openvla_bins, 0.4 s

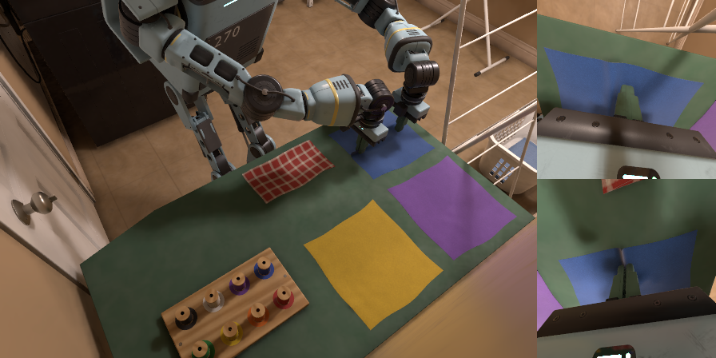R 287 -95 1091, 1 58 81, -56 -67 49, 2. L 428 -170 1144, 0 59 81, 54 68 -50, 0. Base. Camera 1645, 0 -58 -81

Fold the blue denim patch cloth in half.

128 122 121 128 128 128 2 127 123 121 128 128 128 93 128 128 128
